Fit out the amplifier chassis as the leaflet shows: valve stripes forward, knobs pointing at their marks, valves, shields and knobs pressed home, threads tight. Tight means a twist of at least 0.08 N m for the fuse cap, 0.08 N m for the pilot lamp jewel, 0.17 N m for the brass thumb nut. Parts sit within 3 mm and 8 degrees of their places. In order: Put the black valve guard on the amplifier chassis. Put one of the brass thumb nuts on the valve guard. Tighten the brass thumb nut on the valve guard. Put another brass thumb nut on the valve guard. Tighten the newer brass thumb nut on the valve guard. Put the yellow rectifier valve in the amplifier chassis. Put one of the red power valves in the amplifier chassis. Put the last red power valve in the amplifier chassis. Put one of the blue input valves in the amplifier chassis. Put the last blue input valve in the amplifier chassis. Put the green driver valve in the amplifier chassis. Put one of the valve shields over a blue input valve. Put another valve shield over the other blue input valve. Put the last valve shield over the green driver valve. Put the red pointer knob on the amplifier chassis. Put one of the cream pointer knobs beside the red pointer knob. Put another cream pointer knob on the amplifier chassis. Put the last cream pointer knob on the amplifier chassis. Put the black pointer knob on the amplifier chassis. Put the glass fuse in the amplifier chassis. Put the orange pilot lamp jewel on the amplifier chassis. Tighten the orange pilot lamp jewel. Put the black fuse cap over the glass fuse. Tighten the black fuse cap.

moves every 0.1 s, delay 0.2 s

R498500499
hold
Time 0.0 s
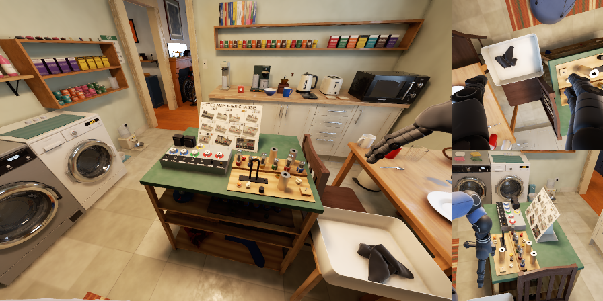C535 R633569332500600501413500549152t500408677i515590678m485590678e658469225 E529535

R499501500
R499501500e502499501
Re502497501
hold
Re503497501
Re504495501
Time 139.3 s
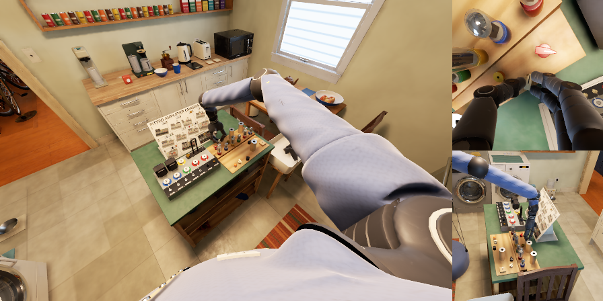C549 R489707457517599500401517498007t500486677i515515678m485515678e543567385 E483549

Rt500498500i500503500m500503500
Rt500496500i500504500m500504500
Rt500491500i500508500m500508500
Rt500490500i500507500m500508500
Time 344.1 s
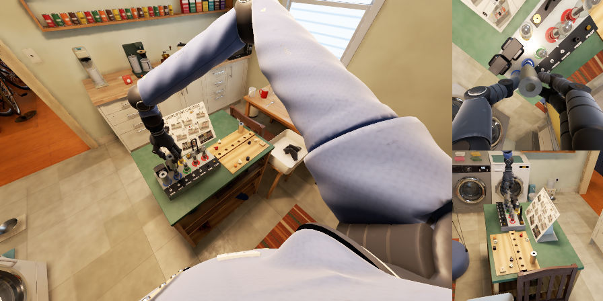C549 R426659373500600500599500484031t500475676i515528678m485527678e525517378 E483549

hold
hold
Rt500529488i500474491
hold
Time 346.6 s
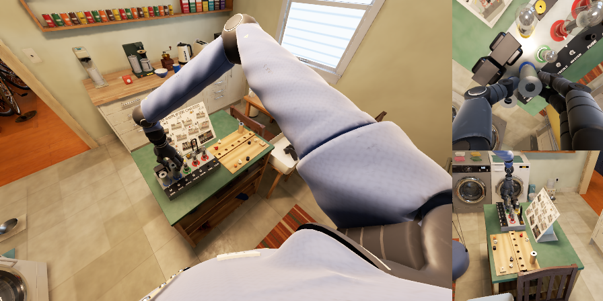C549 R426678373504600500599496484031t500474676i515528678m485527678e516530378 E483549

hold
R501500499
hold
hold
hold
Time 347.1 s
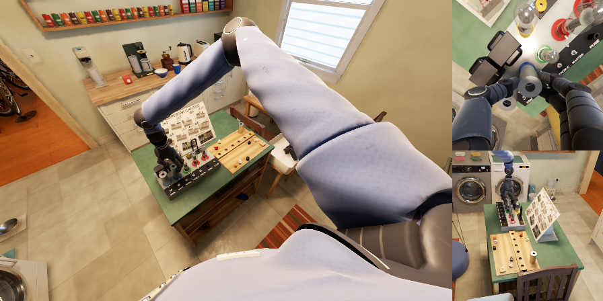C549 R426680373504600501599497484031t500474676i515528678m485527678e516532379 E483549

hold
R502501499
R502503499
R502504499
R501505499
R501505499
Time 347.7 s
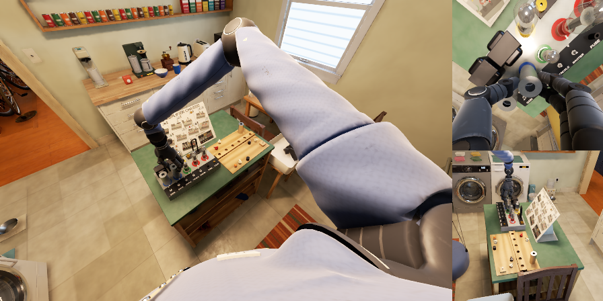C549 R426680373504600501599497484031t500474676i515528678m485527678e516532379 E483549

R501506499
R502505500
R502505500
R502505499
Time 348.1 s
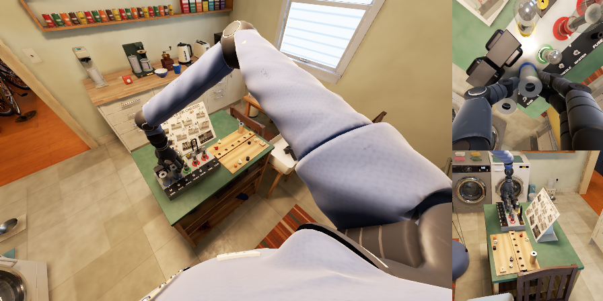C549 R426682373504600501599497484031t500474676i515528678m485527678e516533379 E483549

R502505499
hold
hold
Rt500526490i500476491m500477492
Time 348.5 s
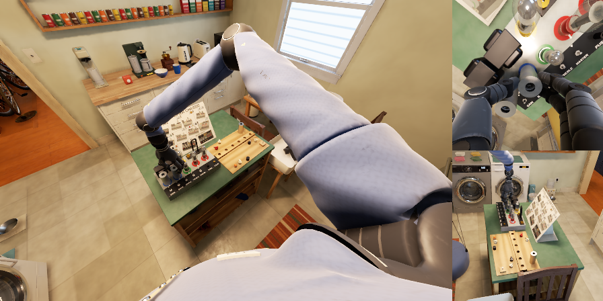C549 R426684373504600501599497484031t500474676i515528678m485527678e515535379 E483549

Rt500521493i500480493m500481493
R502502499t500520494i500481494m500482494
R502506499t500520493
R502509499t500523492i500481493m500482494
R502511499t500526490i500478492m500479493e482513495
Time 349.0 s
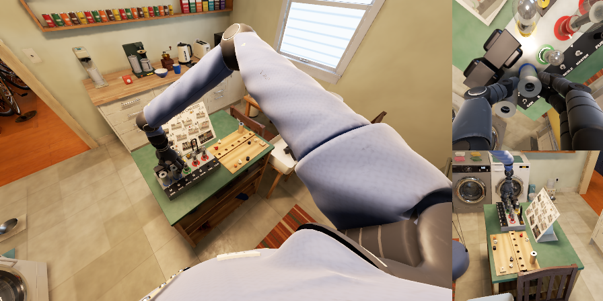C549 R426684373503600501599497484031t500473676i515528677m485526677e515535379 E483549

R502512499t500529488i500476491m500477492
R502513499t500532485i500477492
Rt500531486
hold
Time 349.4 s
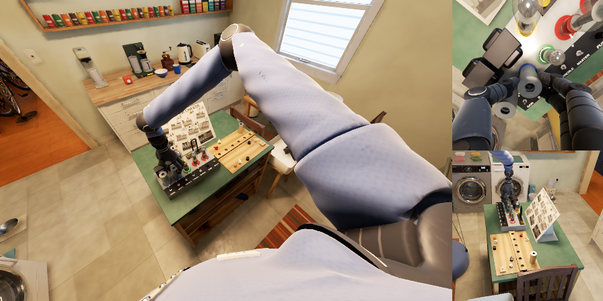C549 R425685374503600501599497484031t500474676i515528677m485526677e514535379 E483549

R503509499
R503505499
R503502499
R503499499
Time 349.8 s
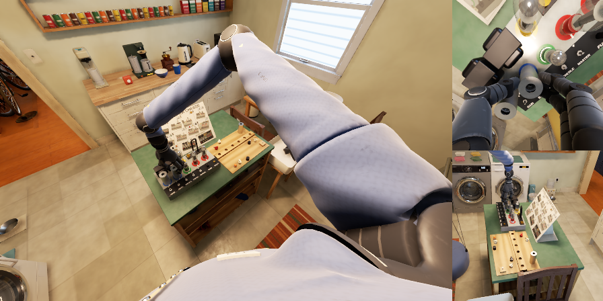C549 R425685374504600501599496484030t500475675i515529677m485527677e513535379 E483549

R503498499
hold
hold
Rt500516495i500487497m500488497
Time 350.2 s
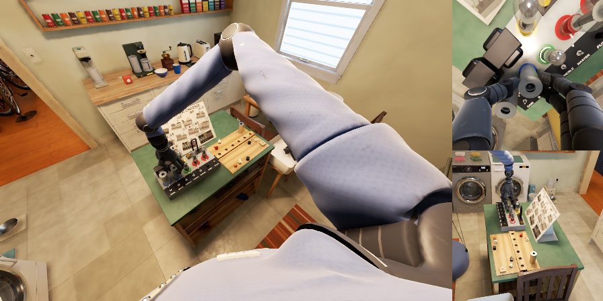C549 R426685373504600500599496484031t500475675i515529677m485527677e515535378 E483549

Rt500501500i500499500m500500501
Rt500499500i500501500m500501500
Rt500498500i500503500m500503500
Rt500498499i500504499m500504499
Rt500493499i500507500m500507500
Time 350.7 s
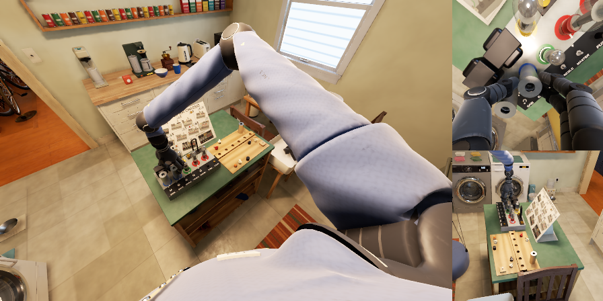C549 R426684373503600501599497484034t500472677i515530678m485528678e515534379 E483549

Rt500492500i500504501m500505500
Ri500502501
hold
Rm500501500
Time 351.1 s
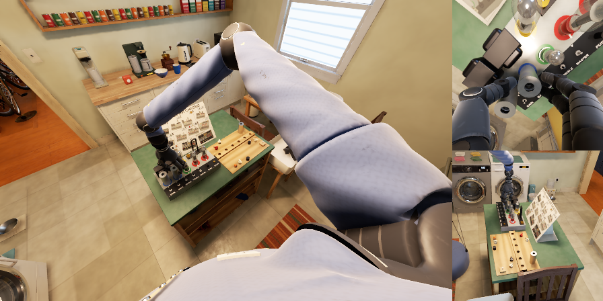C549 R426684373504600501599497484047t500465676i515535678m485534678e515534379 E483549

R502497499
R502491499
R501479500
R501465500
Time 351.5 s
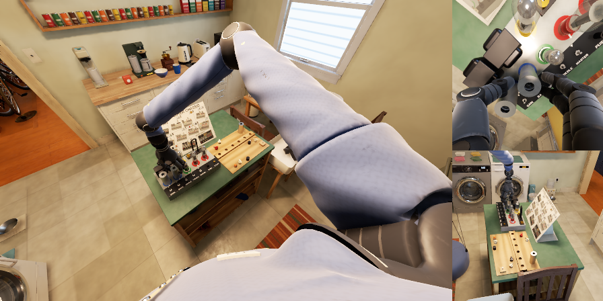C549 R426683373504600501599497484050t500463676i515536678m485535678e515534378 E483549

R504453502
R509445506e503467494
R520452519
R531469533499501500500
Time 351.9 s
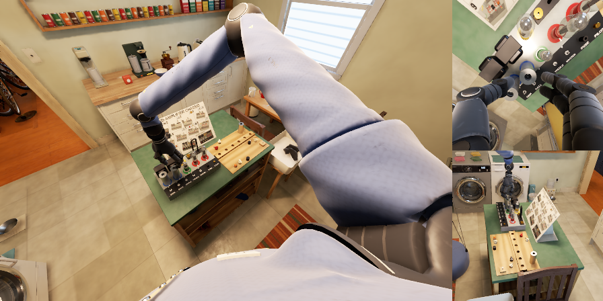C549 R427667374503600501599497484050t500463676i515536678m485535678e519525378 E483549

R541489543499502500500
R545499548500502500500
R545505548500502500500
R545506547e520507505
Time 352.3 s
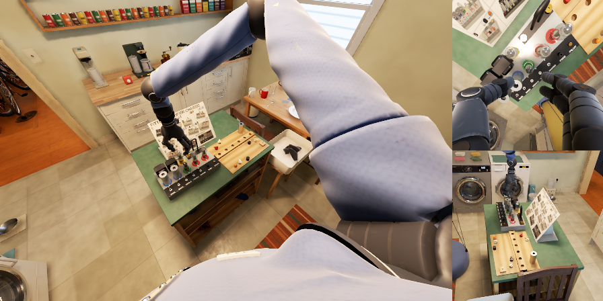C549 R439656388503600500598497482050t500463676i515536678m485535678e533514379 E483549

R545505545500501500500
R544504546501502500500e523520507
R545505546e524527508
R547507547500502500500e518522506
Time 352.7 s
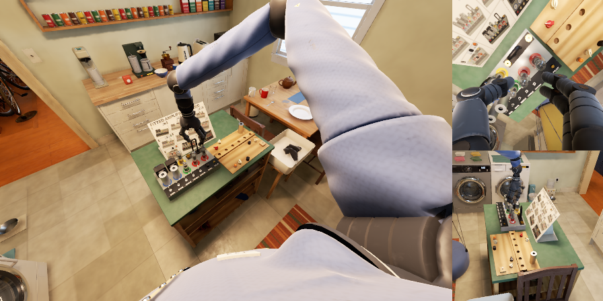C549 R457658408503600500598497480050t500463676i515536678m485535678e548514381 E483549

R545505547500502501500e516522505
R545506547e515526505
R546506547501502500500e509523504
R544505547e500520504
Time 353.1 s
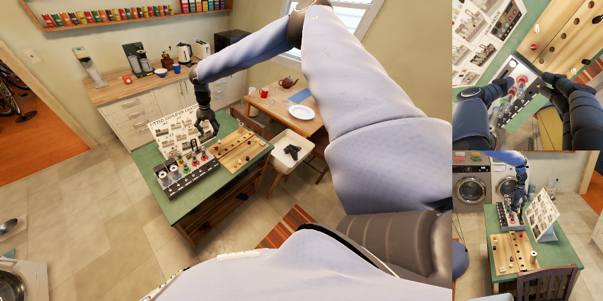C549 R476660428502600499597498477050t500463676i515536678m485535678e563521383 E483549

R544505547501502500500e501528505
R545506546
R546506546501502500500
R545505547
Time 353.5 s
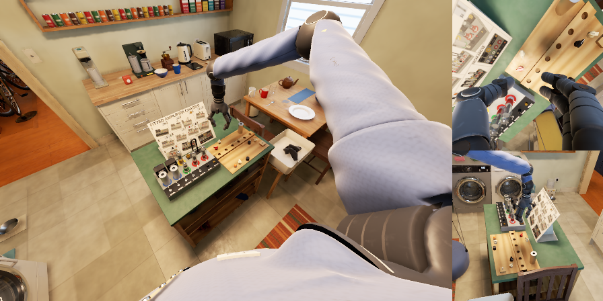C549 R494662449501600500597499475050t500463676i515536678m485535678e574529384 E483549

R544504547501502501500e484528505
R544505546e478533506
R546508545501502500500
R543509544
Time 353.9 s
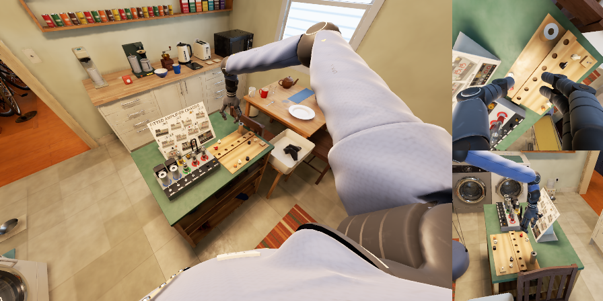C549 R512664469500600499596500473050t500463676i515536678m485535678e577535385 E483549

R537515537
R530525527501501500500e448551506
R520530515e451554504
R512532504e455547502
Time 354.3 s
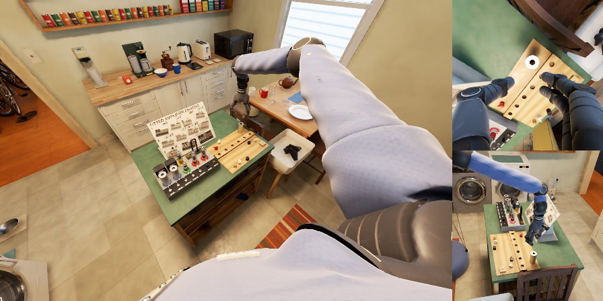C549 R528669486500600499596500472050t500463676i515536678m485535678e571544386 E483549

R504525498e459537500
R502517495e461529501
R503511494
hold
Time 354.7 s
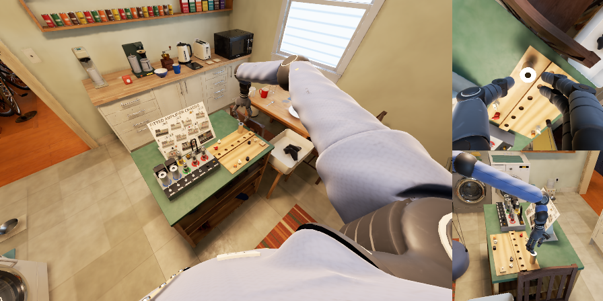C549 R532680490500600500596500471050t500463676i515536678m485535678e566557386 E483549

hold
hold
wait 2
R504503495
hold
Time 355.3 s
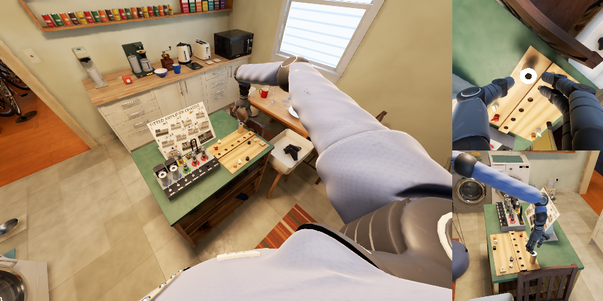C549 R532681490500600500596500471050t500463676i515536678m485535678e566558386 E483549

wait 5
R504506494
R504511494
R505519493499501499500
R505523493
R505525493
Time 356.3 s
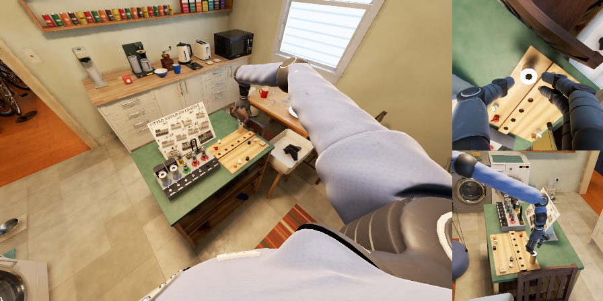C549 R531683490500600500596500471050t500463676i515536678m485535678e565559386 E483549

R505524493
R505521493
R505516493
R505512492
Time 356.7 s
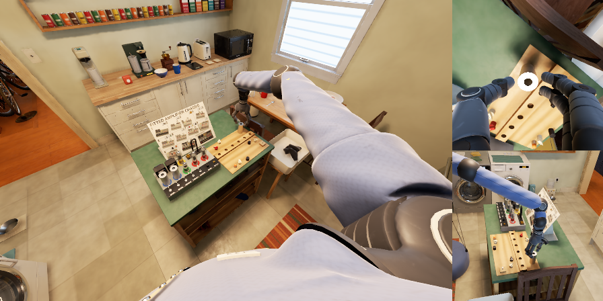C549 R532692490501600499596499470050t500463676i515536678m485535678e561566386 E483549

R505508492
hold
hold
hold
